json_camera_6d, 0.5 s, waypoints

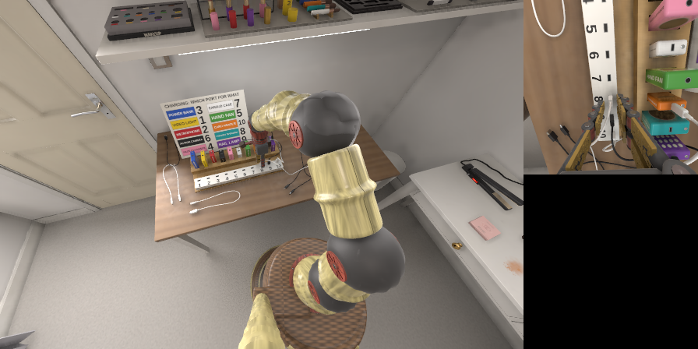R 0 -66 913, 4 50 87, -25 -83 49, 25. Base. Camera 826, 0 -51 -86
{"arm": {"position": [0.000, -0.066, 0.913], "rotation": [-0.967, 0.239, -0.091, -0.252, -0.833, 0.493], "gripper": 0.025}, "base": [0.000, 0.000, 0.000]}

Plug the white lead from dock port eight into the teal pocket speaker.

{"arm": {"position": [-0.010, -0.064, 0.910], "rotation": [-0.967, 0.239, -0.091, -0.252, -0.831, 0.495], "gripper": 0.027}, "base": [0.000, 0.000, 0.000]}
